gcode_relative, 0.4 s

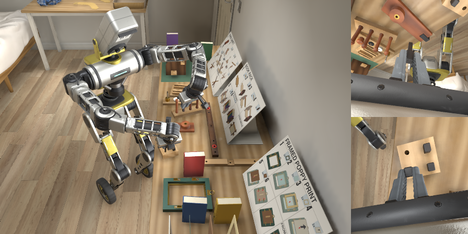R 470 -6 85, -43 17 -89, 37 93 0, 13. L 429 153 231, -46 8 -88, -16 -99 0, 13. Base. Camera 1205 -596 1068, -57 51 -65, 66 75 0

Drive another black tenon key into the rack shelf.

T1 G91 G1 X-6.3 Y30.1 Z66.6 A0.1 B0.1 C-20.6 S0.0
T2 G91 G1 X-6.8 Y53.7 Z0.0 A0.0 B-0.1 C23.6 S0.0
